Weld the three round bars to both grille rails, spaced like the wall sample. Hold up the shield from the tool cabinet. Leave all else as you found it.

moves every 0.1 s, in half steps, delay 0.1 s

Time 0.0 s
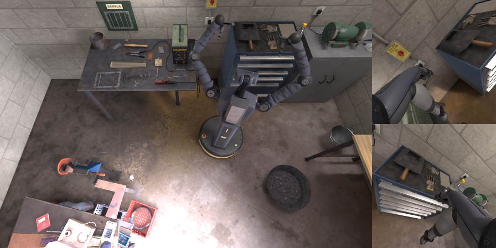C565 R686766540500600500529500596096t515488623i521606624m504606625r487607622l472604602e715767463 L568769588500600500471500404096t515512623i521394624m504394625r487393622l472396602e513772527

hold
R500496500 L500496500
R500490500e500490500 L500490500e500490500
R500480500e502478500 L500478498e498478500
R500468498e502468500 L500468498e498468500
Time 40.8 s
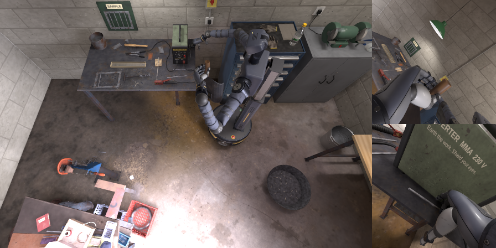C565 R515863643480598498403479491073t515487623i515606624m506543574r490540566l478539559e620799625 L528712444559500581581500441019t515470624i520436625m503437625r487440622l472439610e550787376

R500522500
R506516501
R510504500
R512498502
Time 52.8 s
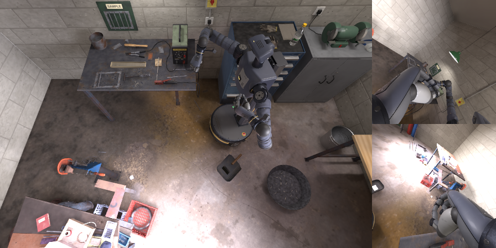C565 R518779496500600501455500411000t518543604i521553607m506544567r490542559l478541554e541765589 L575713393506499600600500494000t515460625i521447626m504448626r487449622l472447610e629787349

Ri497494496m500501498l500501498 Lt505464480i498521490m501510495
Ri497496497m500501498 Lt505465480i498521490
Ri497495496l500500499 Lt505469481
Rt502507495i499494496r500501499 Lt505471481i498521490m499509495
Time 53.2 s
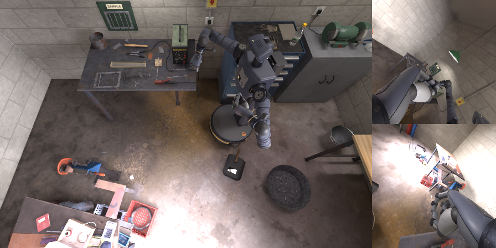C565 R518779496500600500455500411000t517543604i523552606m506545563r490543557l478542551e541766589 L575712393506500600600500494000t515451622i522447626m505450625r487449622l472447610e630787349

Li498520490
Ri498495496 Lt505472481m500508495
Rt501507495i497497497 Lt505475483i502519491m502507497
Lt506474481i503521490m502507496
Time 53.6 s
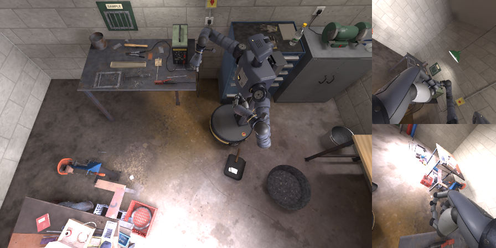C565 R517779496500600500455500411000t517543604i525551606m506545563r490543556l478542551e541766589 L575712394506500600600500494000t512451621i518446626m502451624r487449622l472447610e630787349

Ri498496497 Li505520491
Rt502506496 Lt506474481
Lt506475481m501506497
Li504518492
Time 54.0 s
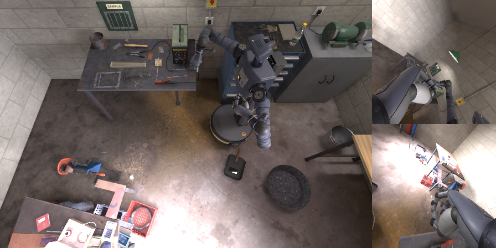C565 R517779496500600500455500411000t517543604i524552605m506545563r490543556l478542551e541766589 L575712394506500600600500494000t512452620i516446625m502451624r487449622l472447610e630787349

Rt500501499i497500500m500501498r499501498l500501499 Lt504482488i506513496m501503499 B500500502
Rt500496501i497504502 Lt503490493i506507499m500501501 B500500506
Ri497503502m500499501r500499501l500500501 Lt501498497i505503500m500499501 B500500511
Rm500498504r500498503l501498503 Lt499510503i500495502m500497502 B499500517
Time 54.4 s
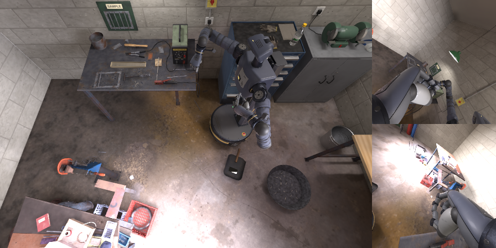C565 R517779495500600500456500410000t517541604i521555607m506546561r490544555l478543550e539766587 L576712393505500600600500495000t514448616i524449626m502451625r487449622l472447610e632787349

Rt501504498i500495498m500498505r500498504l501498503 Lt499511504 B499500523
Rt501509495i501491494m500500502r500499502 B499500528
R502500498t500500502i499498501m500500509r500498508l501498507 Lt501496499i499505499m501501499 B499500533
R500500498t500496502i498503502 L502500500t503479491i497514494m501506496 B499500538
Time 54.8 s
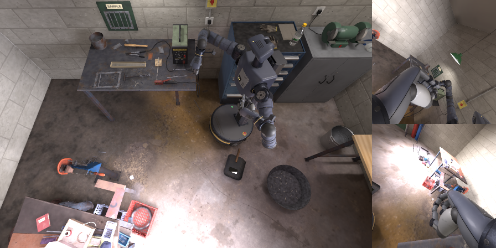C565 R517779488500600500462500408000t517542604i522552606m506544566r490542559l478540553e534766582 L582712390499500600600500501000t513458620i524444627m502448626r487449622l472447610e640787349

Rt500497501i497502501m500500504r500500503l500500503 L502500500t506468483i497520489m502510494 B499500543
Rt500499500i499500499m500500498r500501498l500501498 Lt500513505i499496501m501499501 B498500548
Rt501506497i501494497m500500497 Lt501515505i502496502 B498500553
Rt502510495i502491495m500500497r500500497l501501498 B498500557
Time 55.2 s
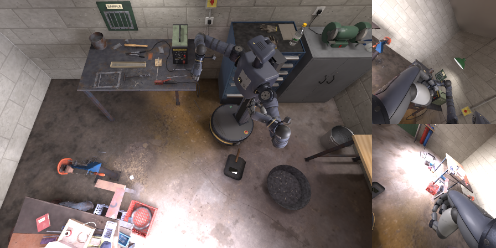C565 R519779472500600500474500404000t517539605i519554607m506544572r490541564l478539558e524766568 L596712383486500599599500514000t512450617i519447625m501449625r487449622l472447610e658787351

Rt502510495i502491495m500500497r500500497l501501498 Lt500508502 B498500561
Rt500504498i498497498m500500497l501501498 Lt500504502i500501500m500501500 B498500564
Rt500498501i498502501m500500497r500501497l500500498 L502500500i499502499 B498500568
R502500500m500500497l500500498 Lt501500501 B497500571
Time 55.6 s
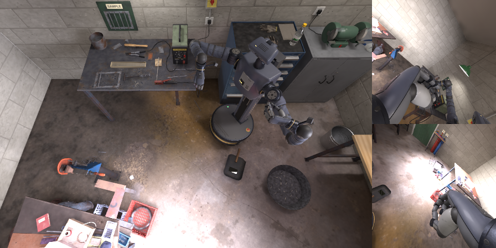C565 R525779452500600500492500400000t516542604i519552607m507544568r490541560l479541555e512766546 L617712378468500595595500532003t513465622i523446627m503449626r487449622l472447610e684787357

Rm500500499 Lt501498500i499501499 B497500575
Rt501502499i500498499m500500501r500500501l500500501 Lt501497500 B498500577
Rt501507496i501493496r500500501l500500501 Li500497501 B498500580
R500500498t502510494i502491494m500501499r500501499l500500499 Lt501498500m501500499 B497500582
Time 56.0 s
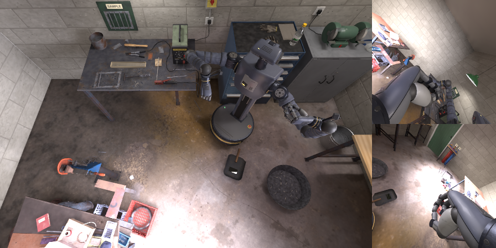C565 R538779428500600500514500401000t517540605i520553607m507544566r490542559l479541553e504766517 L643712377448500585585500552000t514464623i521452625m503449626r487449622l472447610e713787371

Rt501507496i501494496m500500497r500501497l500501498 Lt501497501 B497500584
Rt501501499i501499499m500500497l500501498 Lt501497501i500499500 B497500584
Rt500498501i500502501m500501498r499501498l500501498 Lt500496501 B497500585
Rt500498501m500500501r500500501l501500500 Lt501495499i500501499 B497500586
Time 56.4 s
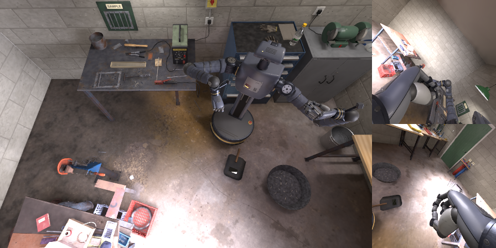C565 R557779405500600500538500408000t517542604i522551606m507544564r490542557l478541552e502765483 L672712382428500570570500572000t515462624i521450625m504450625r487449622l472447610e741787394

Rm500500503r500499502l501499502 Lt501493498i500502499m500502500 B497500587
Rt501502499i500497499m500499504r500499503l501499503 Lt501495498i500501500m500501500 B497500587
Rt501507496i501493496m500500502 B497500586
Rt502510494i502491494m500500499r500500499l500500499 B497500585
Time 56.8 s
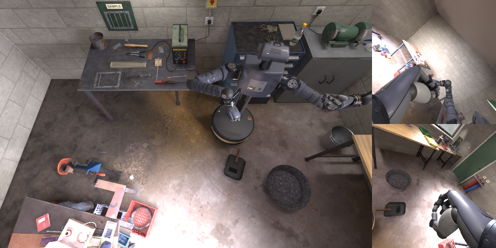C565 R583779388500600500561500421000t517540605i520553607m507544566r490542558l479541553e509765449 L700712395413500549549500587000t514461625i521451625m504450625r487449622l472447610e763787425

Rt501507496i501494496m500500497r500501497 Lt501495499 B497500584
Rt501501500i501499500m500500497l500501498 B497500583
Rt500498501i500502501m500501497l500501498 B497500581
Rm500500501r500500501l501500500 Lt501496499 B497500578
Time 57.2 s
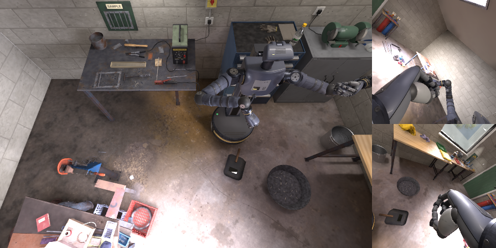C565 R611779378500600500579500439000t517541604i521552607m507544564r490543557l478541552e525765419 L723712415403500525525500597000t514460624i521450626m504450625r487449622l472447610e777787459

Rm500500503r500499502l501499502 Lt501497499i500501500 B498500575
R498500500t501502499i501498499m500499504r500499503l501499503 B498500572
Rt502507496i502493496m500500502 B497500569
R498500500t502510495i502490494m500500499r500500499l500500499 Lt501496499i500503499 B497500566
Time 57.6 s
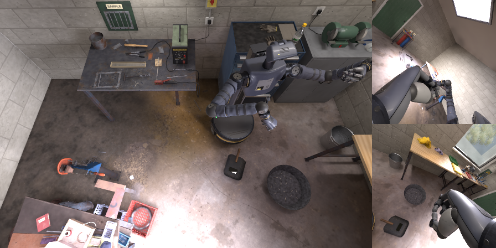C565 R641779375500600500592500461000t517541605i520553607m507544567r490542559l479540554e550766391 L740712439400500500500500600000t514459624i521449626m504450625r487449622l472447610e781787500

Rt501506497i500494496m500500497r500501497 B498500562
Rt501501500i500499500m500500497l500501498 B498500558
Rt501499501i500502501m500501498r499501498l500501498 B498500553
R498500498t500498501m500500501r499500500l500501500 Lt501497499 B498500548
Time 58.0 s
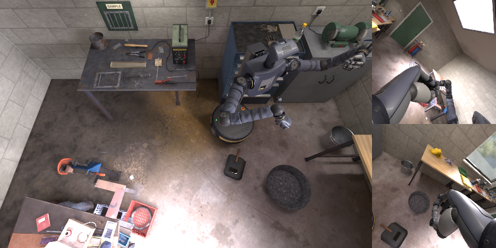C565 R661779378500600500597500476000t517541604i521551607m507544564r490542557l478541552e565766380 L748712457401500483483500599000t515459624i522449626m504450625r487449622l472447610e779787520

Rt500499500m500500502r500499502l500499502 B499500544
Rt500502498i500498498m500499503r500499503l501499503 B499500539
Rt501507496i501493496m500500502 B499500534
Rt502510495i502491494m500500499r500501499l500500499 L500500498t501496499 B498500528
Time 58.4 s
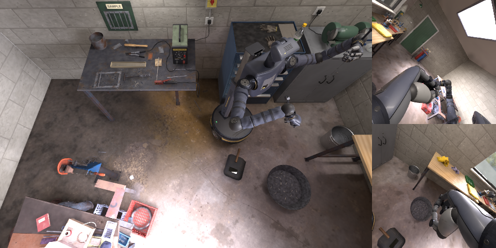C565 R676779382500600500599500490000t517540605i520553607m507544566r490542559l478541553e581766371 L752712473405500470470500595000t515459624i522449626m504450625r487449622l472447610e774787539

Rt501506497i501494497m500500497r500501497 B499500523
Rt501501500i501499500m500500497l500501498 L498498498 B499500518
R498500498t500498501i500501501m500501498r500501498l500501498 Lt501497499 B500500513
R498500498m500500501r500500501l501500500 B500500507
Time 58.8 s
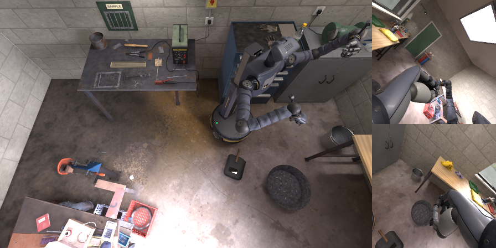C565 R684779386500600500600500497000t517541604i520552607m507544563r490543557l478541552e591766367 L753712482407500463463500593000t515459624i522449626m504450625r487449622l472447610e770787550

Rm500500503r500499502l501499502 L500500498
Rt501504498i501497498m500499504r500499503l501499503 Lt501496499
Rt502508496i502493495m500500502r500500501l500500501
Rt502510495i502491494m500500499r500500499l500501499
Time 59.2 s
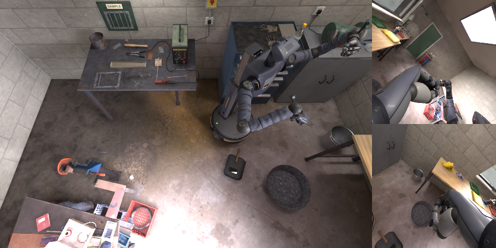C565 R685779386500600500600500498000t517540605i520553607m507544566r490542559l479540553e591766367 L753712482407500462462500593000t515459624i522449626m504450625r487449622l472447610e769787551

Rt501505498i500496498m500500497r500501497l500501498 Lt501497499
Rt500499500i499500500m500500497l500501498
Rt501498501i501502501m500501498
Rm500500501r500500501l501500501 Lt501496499
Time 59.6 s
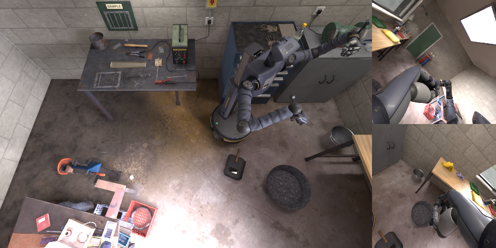C565 R685779386500600500600500498000t517542604i520552607m507544564r490543557l478541552e591766367 L753712482407500462462500593000t515459624i522449626m504450625r487449622l472447610e769787551

Rm500500503r500499503l501499502
Rt501504498i500496498m500499504l501499503
Rt501508496i501492495m500500501l500499501 Lt501497499
Rt501510495i501491494m500500498r500500499l500500499
